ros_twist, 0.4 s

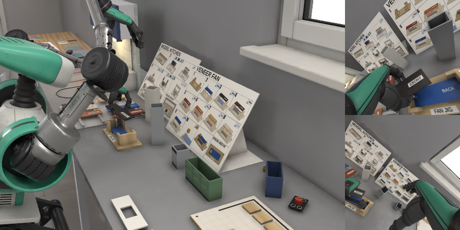R 428 49 405, 0 0 -100, 100 0 0, 96, tips 15 -12 123, 21 106 124, 4 106 125, -13 107 122, -28 104 102. L 469 254 95, -1 7 -100, -98 -22 0, 44, tips 15 -18 124, 24 -77 125, 6 -77 125, -10 -42 56, -22 -42 51. Base. Camera 16 -1181 685, 40 83 -38, 90 -44 -1

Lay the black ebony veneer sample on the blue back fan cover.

right_twist: {linear: {x: 0.000, y: 0.000, z: 0.000}, angular: {x: 0.00, y: 0.00, z: 0.00}}
right_gripper: {position: 0.096}
right_thumb: {thumb_x: 0.000, thumb_y: 0.000, thumb_z: 0.000}
right_index: {index_x: 0.000, index_y: 0.000, index_z: 0.000}
right_middle: {middle_x: 0.000, middle_y: 0.000, middle_z: 0.000}
right_ring: {ring_x: 0.000, ring_y: 0.000, ring_z: 0.000}
right_little: {little_x: 0.000, little_y: 0.000, little_z: 0.000}
left_twist: {linear: {x: -0.035, y: -0.117, z: -0.051}, angular: {x: 0.03, y: 0.03, z: -0.49}}
left_gripper: {position: 0.030}
left_thumb: {thumb_x: 0.000, thumb_y: 0.002, thumb_z: 0.002}
left_index: {index_x: 0.000, index_y: 0.000, index_z: 0.000}
left_middle: {middle_x: 0.000, middle_y: 0.000, middle_z: 0.000}
left_ring: {ring_x: 0.000, ring_y: -0.003, ring_z: -0.001}
left_little: {little_x: 0.000, little_y: 0.000, little_z: 0.000}
cmd_vel: {linear: {x: 0.000, y: 0.000}, angular: {z: 0.000}}
